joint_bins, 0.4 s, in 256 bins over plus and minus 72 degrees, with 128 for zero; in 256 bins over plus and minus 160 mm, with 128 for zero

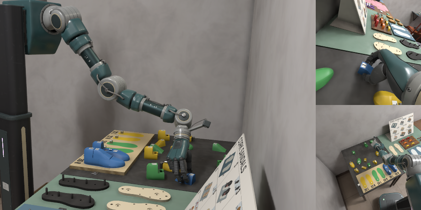R joints 12 32 69 41 -42 -73 121, 123 -739 19, 3 -30 -95, -100 -9 -1, 31, tips 15 23 124, 24 69 125, 6 71 125, -9 40 65, -21 39 58. Torso joints 813. Base. Camera -818 -1234 511, 81 55 -21, 57 -82 4

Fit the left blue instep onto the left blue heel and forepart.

127 125 129 141 129 122 121 42 128 129 128 128 126 128 128 127 128 128 128 127 128 129 126 128 128 128 128
